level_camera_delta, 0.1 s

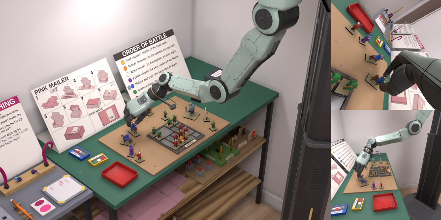R -158 1301 1866, -29 91 30, -83 -9 -55, 9, tips 19 36 149, 21 76 150, 7 52 89, -13 48 79. Base. Camera 1370, -1 55 83, 100 1 0

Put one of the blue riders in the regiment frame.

R500507500500500500499t500500500i500500500m500500500r500500500 B500500500
